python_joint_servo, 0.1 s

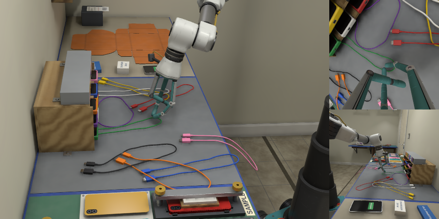R joints 41 54 -69 109 42 -72 -115, 562 -295 883, 28 -4 -96, -95 15 -29, 35, tips 0 54 154, 8 5 199, -8 4 199. Torso joints 520. Base. Camera 1139 751 1596, -44 -74 -50, -87 48 5
arm.servo_j([0.707, 0.946, -1.201, 1.894, 0.731, -1.258, -2.016])
arm.gripper.move(0.035)
arm.move_thumb(0.000, 0.054, 0.154)
arm.move_index(0.008, 0.005, 0.199)
arm.move_middle(-0.008, 0.004, 0.199)
torso.move(0.520)
base.move(0.000, 0.000, 0.000)

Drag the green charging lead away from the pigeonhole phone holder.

arm.servo_j([0.690, 0.928, -1.212, 1.856, 0.707, -1.225, -2.018])
arm.gripper.move(0.036)
arm.move_thumb(0.000, 0.053, 0.154)
arm.move_index(0.008, 0.005, 0.200)
arm.move_middle(-0.008, 0.005, 0.200)
